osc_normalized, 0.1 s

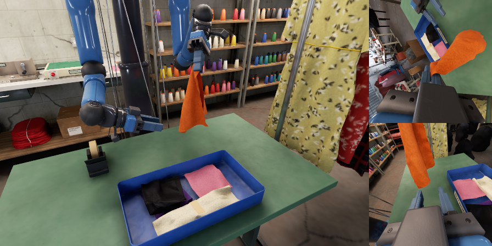R 470 -53 175, 3 92 -38, 100 -3 1, 40. L 464 119 360, 56 -36 -75, -43 64 -64, 6. Base. Camera 1112 -232 548, -79 36 -49, 42 91 -1

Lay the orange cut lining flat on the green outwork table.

[0.003, 0.019, -0.011, 0.000, 0.000, 0.000, 0.14, -0.002, 0.005, 0.001, 0.013, -0.006, -0.074, 0.90, 0.000, 0.000, 0.000]
